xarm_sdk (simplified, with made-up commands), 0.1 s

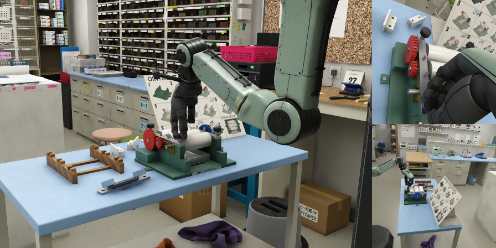R 443 -191 127, -7 14 -99, 50 -85 -15, 12, tips 9 40 147, 31 70 149, 7 72 149, -13 49 73. Base. Camera -34 867 420, 39 -89 -22, -92 -40 2
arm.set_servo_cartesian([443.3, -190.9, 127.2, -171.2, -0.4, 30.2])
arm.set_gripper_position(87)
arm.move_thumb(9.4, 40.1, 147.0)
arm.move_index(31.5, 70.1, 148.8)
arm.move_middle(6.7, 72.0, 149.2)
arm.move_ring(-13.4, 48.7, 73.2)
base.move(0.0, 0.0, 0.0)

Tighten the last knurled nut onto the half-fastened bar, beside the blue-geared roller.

arm.set_servo_cartesian([443.8, -192.0, 127.7, -171.1, 0.2, 15.4])
arm.set_gripper_position(0)
arm.move_thumb(26.7, 75.4, 132.6)
arm.move_index(27.7, 56.1, 143.2)
arm.move_middle(6.9, 54.4, 140.3)
arm.move_ring(-13.4, 49.3, 71.1)
base.move(-0.1, 0.0, 0.0)
